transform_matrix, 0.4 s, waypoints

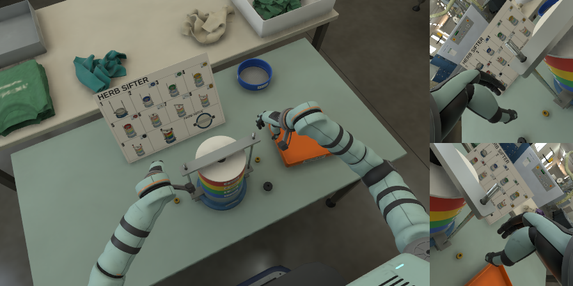R 558 -169 241, 0 0 -100, 96 26 0, 42, tips 13 12 104, 18 66 105, 3 66 105. L 552 181 241, 0 0 -100, -100 10 0, 42, tips 12 -12 105, 18 -67 106, 3 -67 105. Base. Camera 195 158 1062, 43 -17 -89, -43 -90 -3
right matrix: -0.264 0.965 0.001 0.558 0.965 0.264 0.000 -0.169 0.000 0.001 -1.000 0.241; gripper: 0.042; thumb: 0.013 0.012 0.104; index: 0.018 0.066 0.105; middle: 0.003 0.066 0.105
left matrix: -0.097 -0.995 -0.001 0.552 -0.995 0.097 0.001 0.181 -0.001 0.001 -1.000 0.241; gripper: 0.042; thumb: 0.012 -0.012 0.105; index: 0.018 -0.067 0.106; middle: 0.003 -0.067 0.105
base: 0.000 0.000 0.000

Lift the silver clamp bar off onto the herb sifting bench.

right matrix: -0.113 0.994 0.002 0.540 0.994 0.113 0.004 -0.107 0.003 0.003 -1.000 0.324; thumb: 0.013 0.011 0.104
left matrix: -0.097 -0.995 -0.002 0.537 -0.995 0.097 0.001 0.115 -0.001 0.002 -1.000 0.325; gripper: 0.043; thumb: 0.012 -0.011 0.105; middle: 0.003 -0.066 0.106
